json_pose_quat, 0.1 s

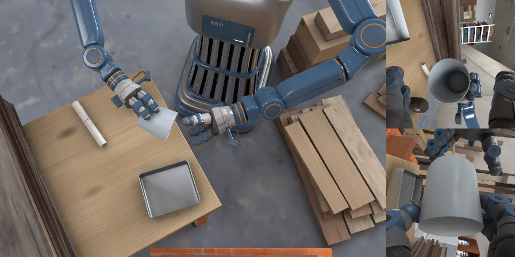R 611 -126 1036, 51 85 -13, 1 15 99, 69, tips 0 -47 116, 15 45 117, -15 45 117. L 617 7 1042, 56 -82 -13, 4 -13 99, 115, tips 0 72 116, 15 -71 117, -15 -71 117. Camera 925 107 2056, -29 -9 -95, -29 96 -1
{"right": {"position": [0.611, -0.126, 1.036], "rotation": [0.195, 0.175, 0.732, 0.629], "gripper": 0.069, "thumb": [0.000, -0.047, 0.116], "index": [0.015, 0.045, 0.117], "middle": [-0.015, 0.045, 0.117]}, "left": {"position": [0.617, 0.007, 1.042], "rotation": [0.626, 0.722, 0.209, 0.207], "gripper": 0.115, "thumb": [0.000, 0.072, 0.116], "index": [0.015, -0.071, 0.117], "middle": [-0.015, -0.071, 0.117]}}

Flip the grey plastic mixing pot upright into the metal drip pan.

{"right": {"position": [0.606, -0.123, 1.036], "rotation": [0.188, 0.182, 0.691, 0.674], "gripper": 0.054, "thumb": [0.000, -0.040, 0.115], "index": [0.015, 0.039, 0.116], "middle": [-0.015, 0.038, 0.116]}, "left": {"position": [0.616, -0.005, 1.038], "rotation": [0.662, 0.681, 0.221, 0.219]}}
